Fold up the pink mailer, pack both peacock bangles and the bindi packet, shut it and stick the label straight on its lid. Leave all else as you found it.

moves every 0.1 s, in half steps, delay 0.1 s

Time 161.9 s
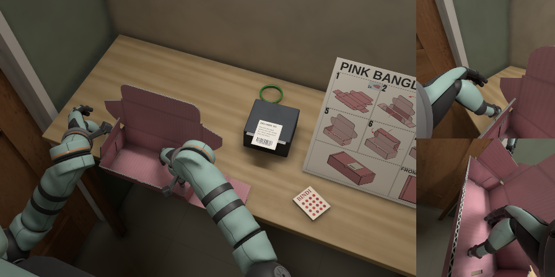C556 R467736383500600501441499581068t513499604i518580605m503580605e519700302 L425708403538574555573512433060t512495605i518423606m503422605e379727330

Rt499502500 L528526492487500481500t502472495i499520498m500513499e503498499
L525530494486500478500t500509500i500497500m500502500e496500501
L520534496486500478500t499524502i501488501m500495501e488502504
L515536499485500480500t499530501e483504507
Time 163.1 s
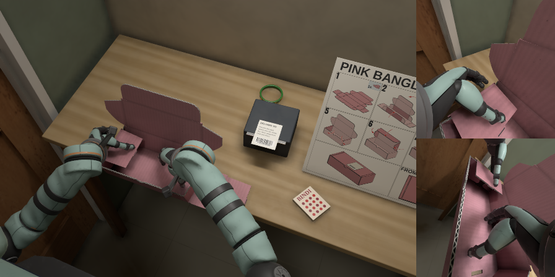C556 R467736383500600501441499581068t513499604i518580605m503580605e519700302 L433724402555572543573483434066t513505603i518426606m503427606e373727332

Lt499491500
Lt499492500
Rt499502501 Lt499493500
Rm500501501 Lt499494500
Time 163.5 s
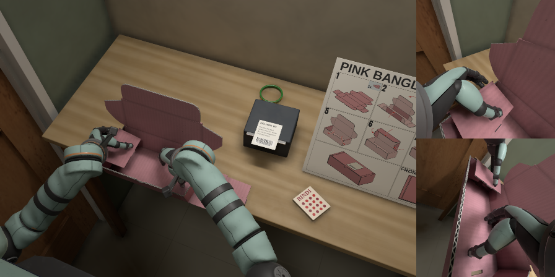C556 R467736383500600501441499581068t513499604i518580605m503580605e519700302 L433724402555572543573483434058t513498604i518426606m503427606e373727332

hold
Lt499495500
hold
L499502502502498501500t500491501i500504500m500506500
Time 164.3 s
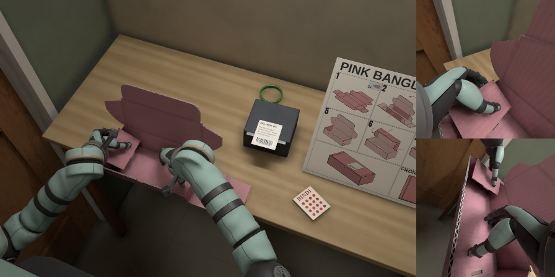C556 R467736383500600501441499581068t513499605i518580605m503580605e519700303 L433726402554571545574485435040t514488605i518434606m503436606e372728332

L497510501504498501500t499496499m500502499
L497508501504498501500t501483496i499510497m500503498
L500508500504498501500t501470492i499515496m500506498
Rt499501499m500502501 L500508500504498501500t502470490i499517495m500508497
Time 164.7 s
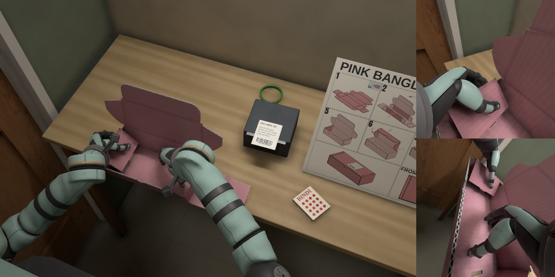C556 R467736383500600502441498581068t513499605i518580605m503579605e519700302 L432728402553570548576488436032t514485604i518440605m504442605e370728331

L498508499502498501500t501476492i499520494m500511497
L498508499502498501500i499520494m500511497
Rt499502500 L498510499502498501500i499520494m500511497
L497512501501498503500t500482493i499516495m500509497
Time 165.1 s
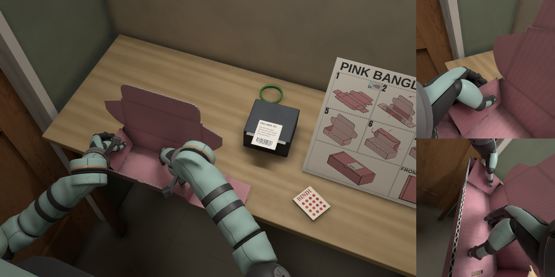C556 R467736383500600502441498581069t513499604i518580605m503580605e519700302 L431729402551569552577490437015t515474603i518446604m503447604e369728331

L496514501499500502500t498486496i499511497m500505499
L496514501t496491497i500507498m501502499
Lt494495499i500504499m501500500
Rt500501501m500500501 L497512501t492498499i500502499m500499500
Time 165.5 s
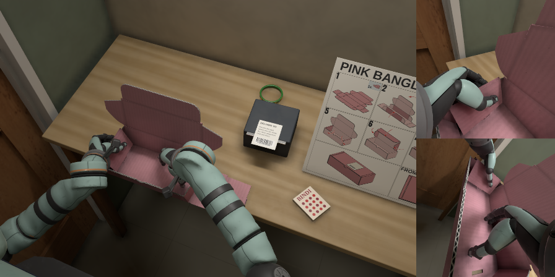C556 R467736383500600502441498581068t512500604i518580605m503581605e519700302 L431730402550568553577491437016t518476603i518447604m504449604e368729331

Lt492499500i499500500m500499501
Rt500501501 Lt493498500i500499501m500499501
Lt493494499i500501500
Lt493490498i500503500m500501500
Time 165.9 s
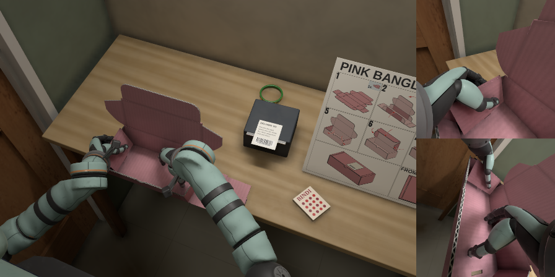C556 R467736383500600501441499580068t513499605i518580605m503580605e519700303 L431731402550569552577491437021t516481604i518446605m504447604e368729330

R501508496t500505500i500494500m500494501 Lt493492498i500502499
R501494498t500511500i500489500m500489500 Lt494493498
R501464496i500488500m500488500 Lt495495499i500500499m500499500
R503422492498504499500t500510500i500489500m500489500
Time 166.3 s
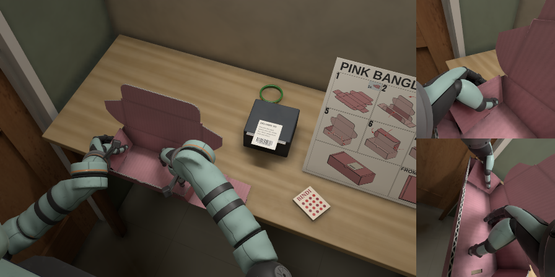C556 R467734383500600500441500580054t513506605i518572605m503573605e520698303 L431731402550569552577491437021t515480604i518446605m504448605e368729330

R509410486497510503500t500503500i500495500m500495500 Lt495491498i500503500m500501500
R518424479494518511500t500503500i500497500m500495500 Lt495487497i500505499m500503499
R527446475492524516500t500503500 Li500506499
R532466475491528520500 Lt496490498
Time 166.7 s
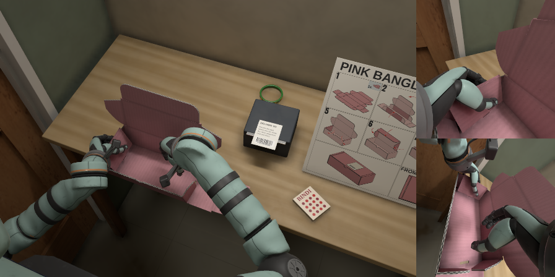C556 R471718379495600498449499586041t513512605i517565605m503565605e527690301 L431731402550569552577491437019t514478604i518446605m504447605e367729330

R532478475491528520500t500510498i500492499m500496499 Lt496493498i500504499
R532484475491528520500t500501500i500499500m500499500 Lt495495498i500503499m500502499
R531486477493526521500i500501500e517504457 Lt496496499i500502500m500501500
R530486479493526521500 Lt496497499i500501500
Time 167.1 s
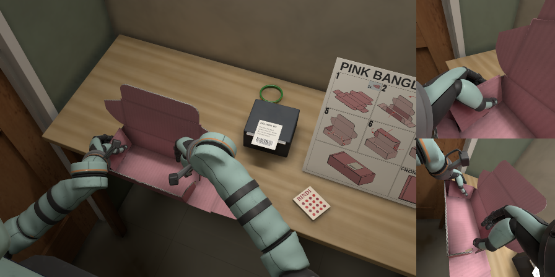C556 R477713374480598495467498594031t513518604i517560605m503562605e532689294 L431731402550569552578491437020t514479604i518445605m504447605e367729330

R530484479495526521500t500499500m500501500 Lt496494498i500502499m500502499
R533484484497526522500 Lt496494499
R532484487496524524500
R531482489497522527500 Lt496491498i500505499m500503499
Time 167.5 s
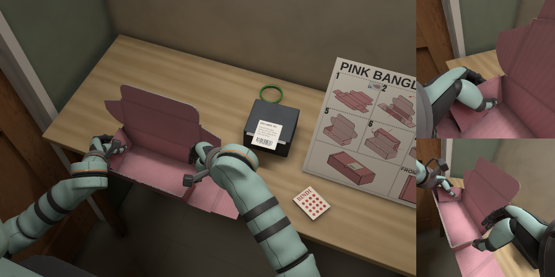C556 R484710370463593497487498599036t513515605i518563605m503563605e535689284 L431731402550569552578491437020t514479604i518445605m504447605e367729330

R530482491502522526500 Lt496489497i500506499
R530484491502524526500 Li500507499m500505499
R528484492502522526500 Lt496490498i500506499
R530482493502522526500 Lt496492498i499505499m500504499
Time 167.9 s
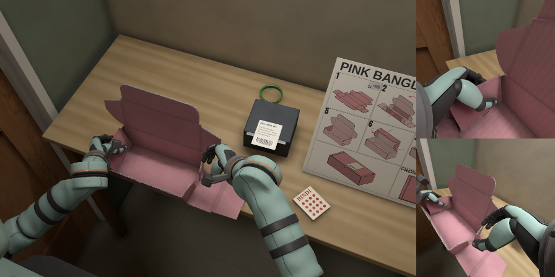C556 R491706368445583505506497600036t513515605i518563605m503564605e537689275 L431732402550569552578491437019t514478604i518446605m503447605e367729330

R530482493502522526500 Lt496494499i499503500m500503499
R528482492501522528500e494516468 Lt496496499i500502500m500502499
R525482515498520525500 Lt497497499i500501499
R523478552494516519500 Lt497498499i500501499m500501499
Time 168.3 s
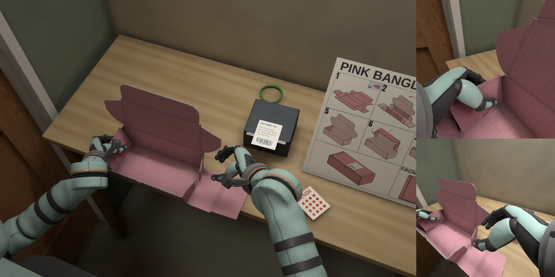C556 R497702367430570517523499597036t513515605i518563605m503564605e537691267 L431731402550569552578491437020t514479604i518445605m503447605e367729330

R521476577490514518500 Lt498499500m500501500
R519476582490514518500 Lt498498500i500501500
R500488574491512514500 Lt498493499i500503500m500502500
R470510557495508509500 Lt498490498i500504500m500503499
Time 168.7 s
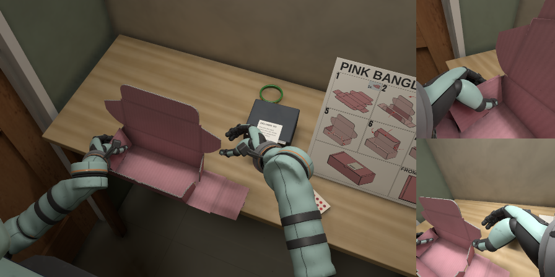C556 R503697384422559521534511593036t513515605i518563605m503564605e535689283 L431732402550569552578491437021t514480605i518445605m503447605e367729330

R451526538 Lt498492498
R448530523500502500500 Lt498494499i500503499
R451530515 Lt498496499i500502499
R454530512 Lt498497500i500501500m500502500
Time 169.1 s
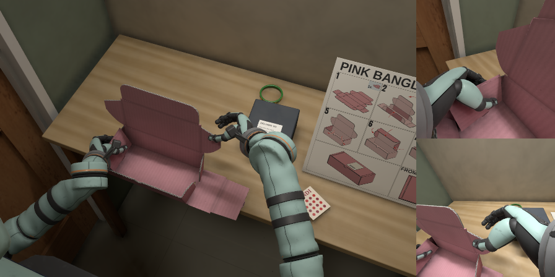C556 R494702392420556522536514592036t513515605i518563605m503564605e532693289 L431732402550569552578491437020t514479604i518446605m503447605e367729330

R463522509 Lt498498500
Lm500501500
hold
Lt499498500i500501500
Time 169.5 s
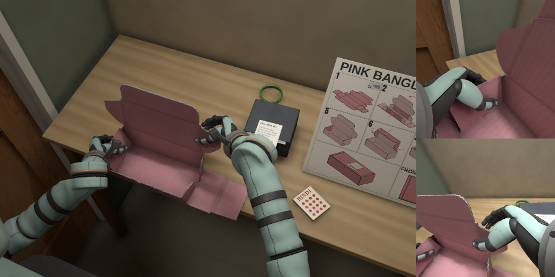C556 R487707394421557522536514592036t513515605i518563605m503564605e528696291 L430732402550569552577491437021t514480605i518445606m503447605e367729330

hold
hold
Rt500503500i500497500m500497500
Rt500505500i500495500m500495500
Rt500505500m500495500
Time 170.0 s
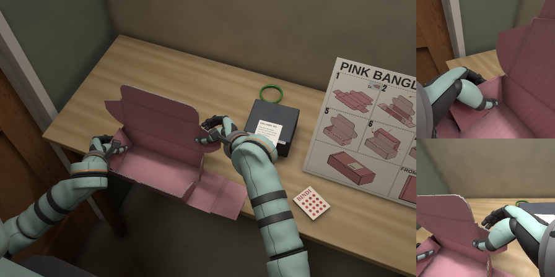C556 R487707394421557522536514592033t513516605i517562605m503562605e528696291 L430732402550569552577491437022t514481605i518445606m503447605e367729330

Rt500505500i500495500m500495500
Rt500504500i500495500m500495500 Lt499498499
Rt500504500i500495500m500495500
Rt500504500i500495500m500495500
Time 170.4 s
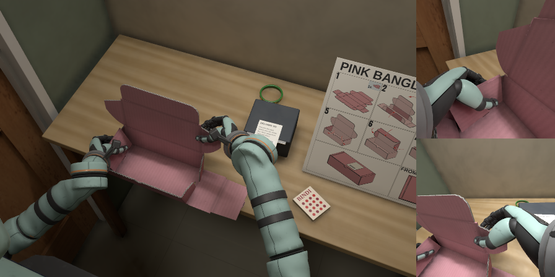C556 R487707394421557522536514592021t513522605i517556605m503556605e529696291 L430732402550569552577491437022t514481605i518445606m503447605e367729330

Rt500504500i500495500m500495500
Rt500505500i500495500m500495500
Rt500505500i500495500m500495500
Rt500505500i500495500m500495500
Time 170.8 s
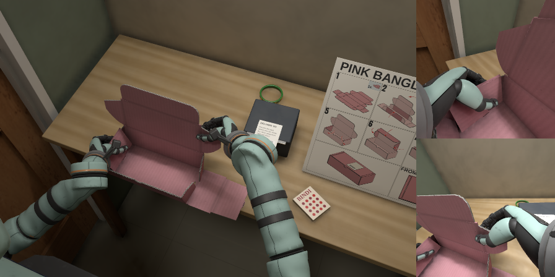C556 R487707394421557522536514592011t513527605i517550605m504550605e529696291 L430732402550569552577491437022t514481605i518445606m503447605e367729330

Rt499500500i500495500m500495500
Ri500494500m500495500
Rt500505499i500498499m500499499
Rt501516495i499492496m500497498
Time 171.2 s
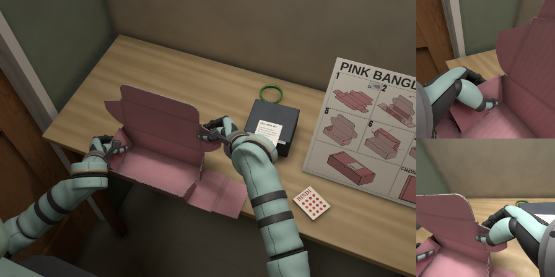C556 R487707394421557522536514592004t513528605i518544606m503544605e529696291 L431732402550569552577491437022t514481605i518445606m503447605e367729330

Rt503526489i499485492m500493496
Rt504531484i499482489m501491495
Rt504529485
Rt504529485i500481489
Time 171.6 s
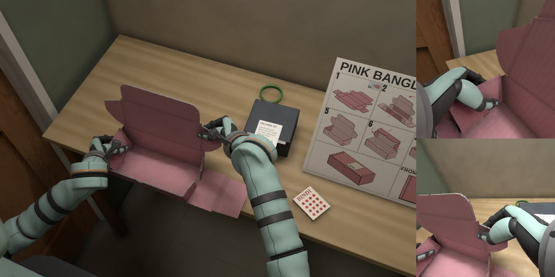C556 R487707394421557522536514592000t513533604i516542605m504543604e528696291 L431732402550569552577491437022t514481605i518445606m503448605e367729330

Rm499491495 L498498499
hold
hold
hold
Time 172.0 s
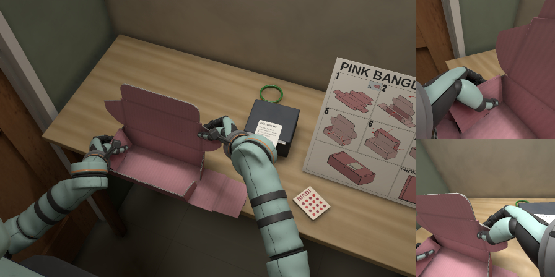C556 R487707394421557522536514592000t513533604i517542605m504543604e528696291 L431732402550569552577491437022t514481605i518445606m503448605e367729330

hold
R499496497
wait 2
R499500497
R499502497
R495502490508500496500
R492500480515500494500e493524477
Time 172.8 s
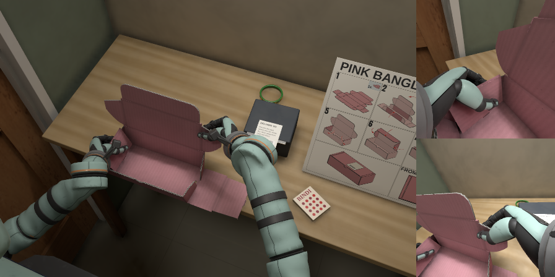C556 R487707393421557523536514592000t513533604i517542605m504543604e528697291 L431732402550569552577491437022t514481605i518445606m503448605e367729330

R491500478515500492500e491526472
R489500477515500492500
R489500477517500493500
R490500480517498493500
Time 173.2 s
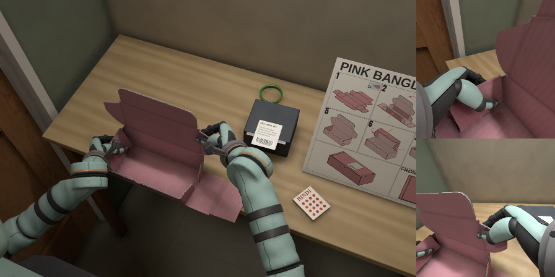C556 R486707390424558530537501593000t513533604i517543605m504543604e527701285 L431732402550569552577491437022t514481605i518446606m503448605e367729330

R492500487
R496500494503500499500t502528486
R496500499
hold
